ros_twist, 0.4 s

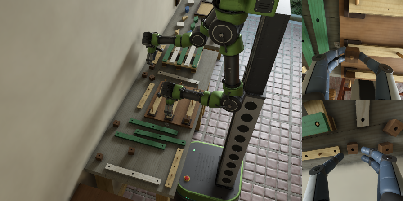R 554 -320 916, 0 0 -100, 12 99 0, 42, tips 0 -30 146, 12 29 146, -12 29 146. L 313 121 911, 0 5 -100, -5 -100 -5, 25, tips 0 20 144, 12 -22 146, -12 -22 146. Base. Camera 62 1356 2231, 20 -68 -70, -96 -29 0

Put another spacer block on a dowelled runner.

right_twist: {linear: {x: -0.001, y: -0.001, z: -0.073}, angular: {x: 0.00, y: 0.00, z: -0.02}}
right_gripper: {position: 0.031}
right_thumb: {thumb_x: 0.000, thumb_y: 0.018, thumb_z: 0.000}
right_index: {index_x: 0.000, index_y: -0.019, index_z: -0.002}
right_middle: {middle_x: 0.000, middle_y: -0.018, middle_z: -0.001}
left_twist: {linear: {x: -0.001, y: 0.002, z: -0.019}, angular: {x: 0.00, y: 0.00, z: 0.00}}
left_gripper: {position: 0.027}
left_thumb: {thumb_x: 0.000, thumb_y: 0.073, thumb_z: 0.033}
left_index: {index_x: 0.000, index_y: -0.070, index_z: 0.028}
left_middle: {middle_x: 0.000, middle_y: -0.072, middle_z: 0.029}
cmd_vel: {linear: {x: 0.000, y: 0.000}, angular: {z: 0.000}}
